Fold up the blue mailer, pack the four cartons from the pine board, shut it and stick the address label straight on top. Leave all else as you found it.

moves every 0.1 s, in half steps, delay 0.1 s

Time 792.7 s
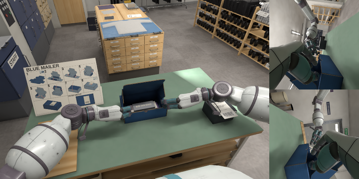C540 R535652402432555548428462442022t522537653i530580655m506579654e687629336 L481652391544555571411538525023t521464653i530421655m506421654e402613256

hold
hold
R526482500t500498500i500501500m499502501 L457490486t501501500i500498500m500498500
R553464502t500495500i500505500m499505501 L415480475t501505500i500495500m500494500e490486458
R569456510t500491500i500508500m500509500 L393470480t500508500i500492500m500491500e492486462
R569464517t500489500i500510500m500510500 L401466495498502499500t500511500i500490500m500490500e498498483
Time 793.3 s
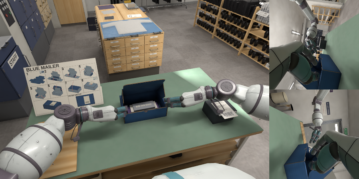C540 R541648402432555549428462442026t521535653i530581655m506581655e691626333 L472650388544555571411538525026t521465653i530419655m506419654e401611252

R570472528t500489500i500511500m500511500 L438448517493504499500t500511500i500489500m500489500e499496517
R564480536t500489500i500511500m500511500 L482438535483506499500t500512500i500488500m500489500e499490546
R541484548495502496500t500489500i500511500m500511500 L506428543479508501500t500511500i500488500m500489500
R515490558489504491500t500488500i500511500m500511500 L509426540479508501500t500512500i500489500m500489500
R498492563489506488500t500488500i500511500m500511500e478474549 L508428538479508501500t500511500i500489500m500489500
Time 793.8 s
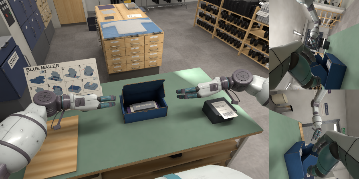C540 R557641410433556548427462443059t521519654i530598655m506598655e698620330 L460636392547561564412541525060t521482653i530402655m506402654e400609258

R495494560489506486500t500488500i500511500m500511500 L508426538479508501500t500512500i500489500m500489500
R497492562487506487500t500489500i500511500m500511500 L517426537480508499500t500511500i500489500m500489500e508478573
R499492561487506487500t500490500i500510500m500510500 L526430534480506499500t500510500i500491500m500490500e511476573
R501494562489506488500 L539436529478506498500e514480568
R497492562489506488500 L548442523478508498500e517482568
